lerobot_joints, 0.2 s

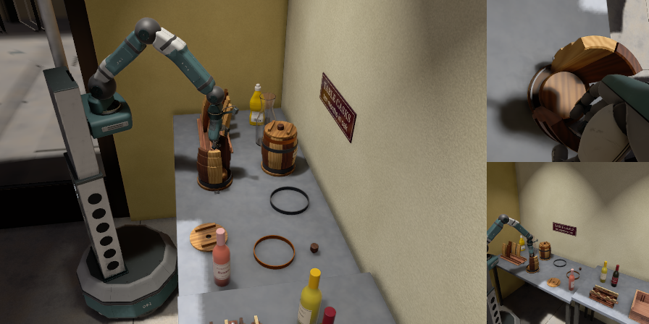R joints 40 37 103 41 118, 469 -313 183, 54 23 -81, -75 -29 -59, 25, tips 16 19 107, 16 75 108, 6 43 74. Torso joints 781. Base. Camera -247 -1673 1169, 42 70 -58, 86 -51 1
{"j1.pos": 39.9, "j2.pos": 37.4, "j3.pos": 103.0, "j4.pos": 41.0, "j5.pos": 118.5, "grip.pos": 26, "thumb_x.pos": 16.3, "thumb_y.pos": 19.0, "thumb_z.pos": 106.5, "index_x.pos": 16.2, "index_y.pos": 74.6, "index_z.pos": 108.0, "middle_x.pos": 6.4, "middle_y.pos": 43.3, "middle_z.pos": 73.8, "t1.pos": 781.2, "forward.pos": 0.0, "left.pos": 0.0, "turn_left.pos": 0.0}

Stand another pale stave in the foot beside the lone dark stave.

{"j1.pos": 40.1, "j2.pos": 34.2, "j3.pos": 103.0, "j4.pos": 44.3, "j5.pos": 118.3, "grip.pos": 26, "thumb_x.pos": 16.6, "thumb_y.pos": 18.2, "thumb_z.pos": 107.0, "index_x.pos": 15.9, "index_y.pos": 74.7, "index_z.pos": 108.0, "middle_x.pos": 6.5, "middle_y.pos": 44.1, "middle_z.pos": 73.0, "t1.pos": 781.2, "forward.pos": 0.0, "left.pos": 0.0, "turn_left.pos": 0.0}
